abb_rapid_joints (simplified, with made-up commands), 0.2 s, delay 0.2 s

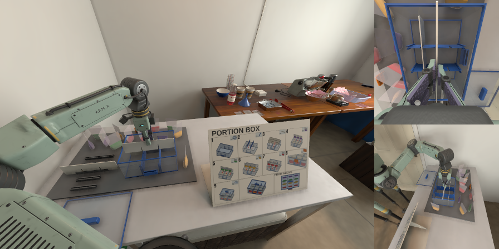R joints -57 111 80 106 -113 -94 49, 684 -2 141, -1 0 -100, -98 18 1, 2. Torso joints 619. Base. Camera 238 -29 543, 75 -27 -60, -34 -94 0
MoveAbsJ [-56.5,110.8,79.8,105.8,-113.2,-93.8,48.7], v10, fine, tool0;
g_MoveTo 2.1;
Set_torso [619.0];
Set_base [0.0,0.0,0.0];

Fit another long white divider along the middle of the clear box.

MoveAbsJ [-56.6,107.9,84.1,108.9,-109.1,-89.7,46.8], v100, fine, tool0;
g_MoveTo 0.0;
Set_torso [617.5];
Set_base [-0.2,0.0,0.0];
